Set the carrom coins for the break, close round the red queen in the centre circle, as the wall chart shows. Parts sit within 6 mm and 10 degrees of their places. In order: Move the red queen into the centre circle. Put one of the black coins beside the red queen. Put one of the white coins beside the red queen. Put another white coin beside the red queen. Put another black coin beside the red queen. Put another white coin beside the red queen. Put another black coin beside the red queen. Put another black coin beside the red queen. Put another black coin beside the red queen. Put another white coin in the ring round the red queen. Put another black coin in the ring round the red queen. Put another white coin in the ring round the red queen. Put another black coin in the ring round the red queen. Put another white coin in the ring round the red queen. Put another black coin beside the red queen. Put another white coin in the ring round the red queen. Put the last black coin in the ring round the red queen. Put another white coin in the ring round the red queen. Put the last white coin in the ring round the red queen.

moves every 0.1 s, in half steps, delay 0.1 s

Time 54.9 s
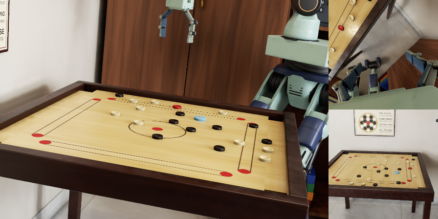C514 R515552747500600500431500572138e584430757

hold
B501499501
B502496503
B504493507
B507489510
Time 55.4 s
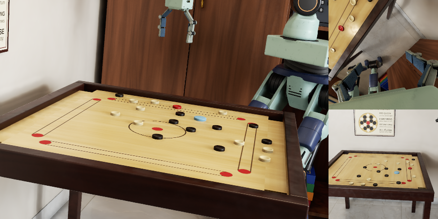C514 R514552747500600500431500572138e584430757

B510486514
B512482517
B514479520
B516476522
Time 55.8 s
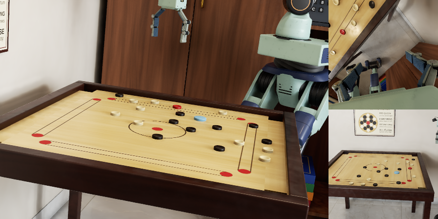C514 R505552742500600500427500568138e574430755

B517474524
B519472527
B521470529
B522467531
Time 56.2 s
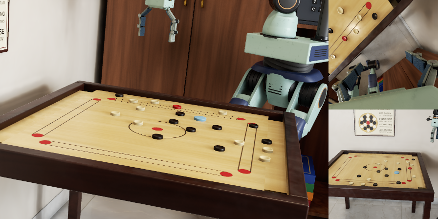C514 R492552734500600500421500562138e560430753

B524465533
B525464534
B525464535
B525463536
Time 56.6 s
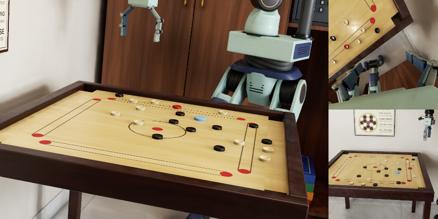C514 R476553722500600500415500553138e542430748

B525463536
B526462536
B526463536
B525464535
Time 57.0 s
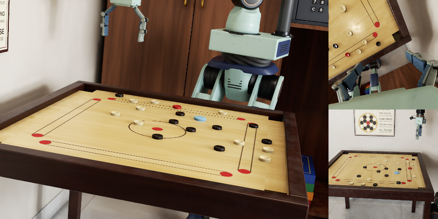C514 R463552709500600500411500545138e528430742

B524465533
B523466532
B522468531
B520470529
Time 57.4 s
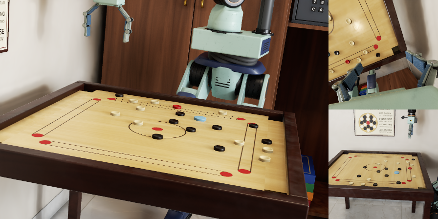C514 R449553693500600500406500534138e508430732

B519472527
B517475524
B515477522
B513480518
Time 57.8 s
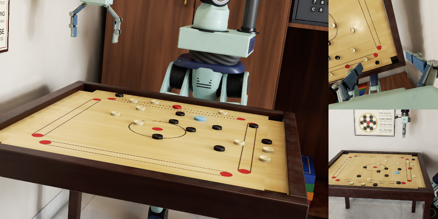C514 R441553681500600500404500527138e497430724

B511483516
B509487513
B506490509
B504493506
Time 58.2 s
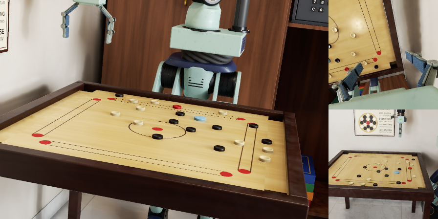C514 R438553675500600500403500523138e492430721

hold
hold
hold
hold
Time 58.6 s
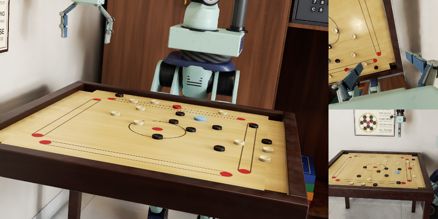C514 R437552674500600500403500523138e490430720

hold
R524502502502500500460
R552506504504500499460
R578510506506500499460
R592512508509500497460
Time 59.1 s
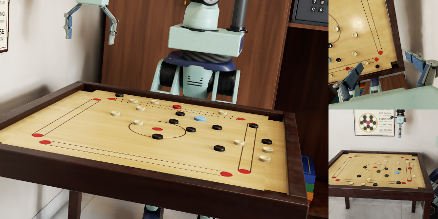C514 R445553674500600502403500523127e495427719

R600514507510500498460
R602514508510500498460
R602512508509500497460
R602512508509500495468
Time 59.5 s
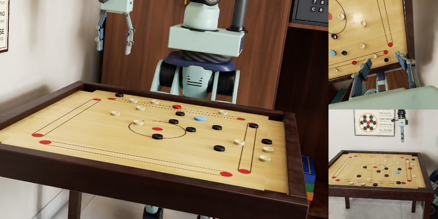C514 R466556676501600509403499523070e505423717

R602514508509500495500
R602514508509498495500
R602514510509500497500
R600514507510500498500
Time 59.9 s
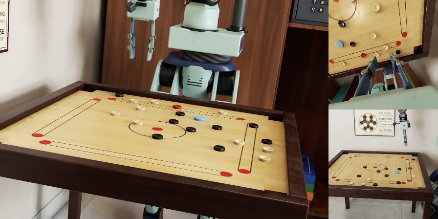C514 R489559678503599516403500522046e512421715

R600514507511500496500
R598512509509500495500
R584510507507500497500
R566508504505500497500
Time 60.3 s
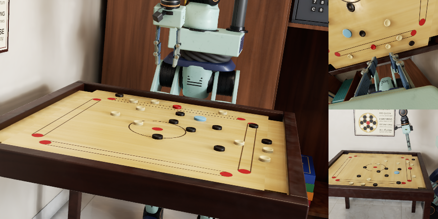C514 R511562679504597523403499522046e518421711

R546506503505500497500
R526504502
R510502500
R502500500
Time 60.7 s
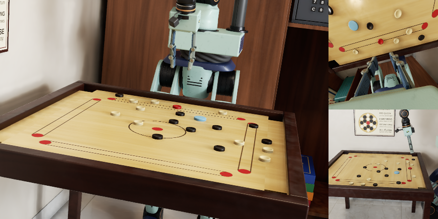C514 R520563680505597525402500522046e520421709

hold
hold
R500504500
R500516500e492516501
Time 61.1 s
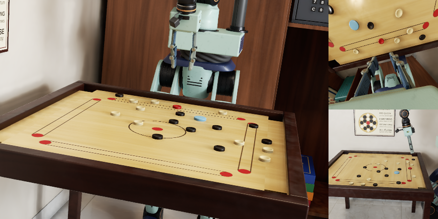C514 R520564680506597525403500522046e519421709

R500530500e493532503
R500542500e498542500
R500552500e497548491
R498550500e497546493
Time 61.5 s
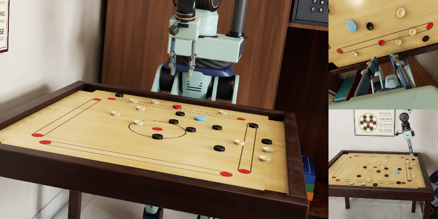C514 R520573680506597525403500522046e518430708

R500544500e498544498
R500538500e502540502
R500538500e502540502
R500540500e500540500
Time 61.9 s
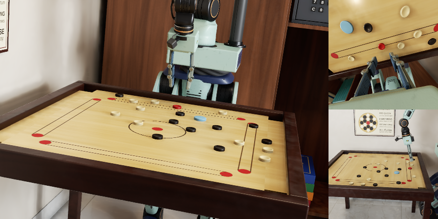C514 R520582680506597525403500522046e518439708

R500538500e500540500
R500534500e501538504
R500522500e506530511
hold
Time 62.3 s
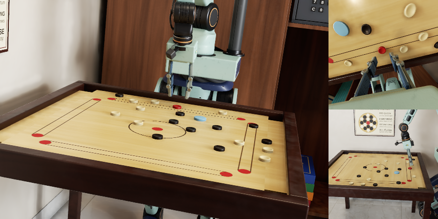C514 R520589680506597525403500522046e518446708

hold
hold
hold
hold
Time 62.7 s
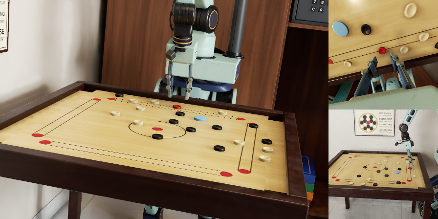C514 R520589680506597525403500522046e519447709

R500518498
R501534496
R500534498502500500500
R500526500
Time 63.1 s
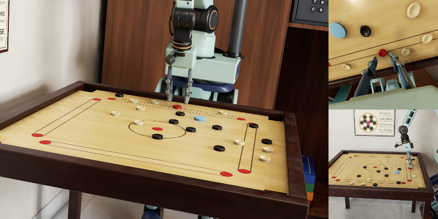C514 R520595679506596526403500522046e517450704

R500516500
R500510500
hold
hold
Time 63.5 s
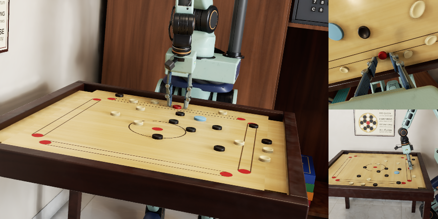C514 R520597679506596526403500522046e516452702

R500500500500500500480
hold
hold
hold
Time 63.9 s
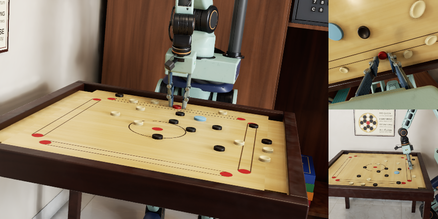C514 R520597679506596526403500522029e516452702

R500498500
R500484500
R501472496500500500495
R495472477
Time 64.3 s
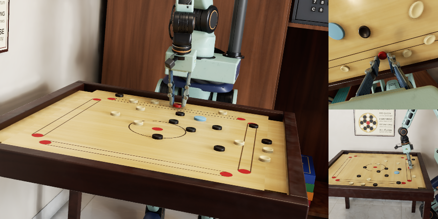C514 R520594679506597526403500522029e517450705

R487480451
R481482426
R478482409
R477486399
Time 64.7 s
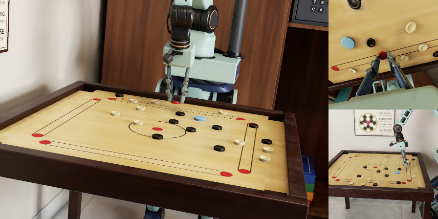C514 R517590667506596526403500522029e516451702

R477490399498500500500
R475494401
R475498401
R477504399
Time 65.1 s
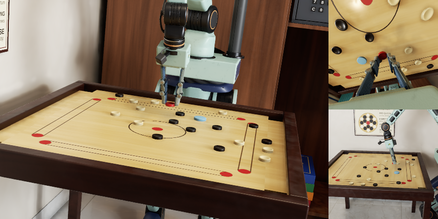C514 R510588642506596526403500522029e512462689

R477508399
R475514401e482566445
R477518403
R479518416
